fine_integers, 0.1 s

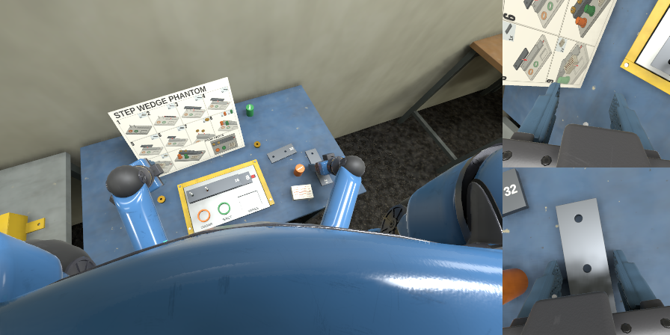R 425 -337 18, 46 9 -88, 19 -98 0, 63. L 393 279 173, 46 9 -88, -79 -41 -46, 61. Base. Head -7 66. Camera 89 -7 821, 41 -5 -91, -12 -99 0
42511,-33661,1785,-29880,-2868,-7506,6289,39287,27860,17284,-23375,14639,-5039,6079,0,0,0,-1190,11496

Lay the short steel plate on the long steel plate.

42518,-33663,1797,-29885,-2872,-7504,2899,39288,27860,17287,-23375,14640,-5040,6079,-6,10,2,-1211,11489
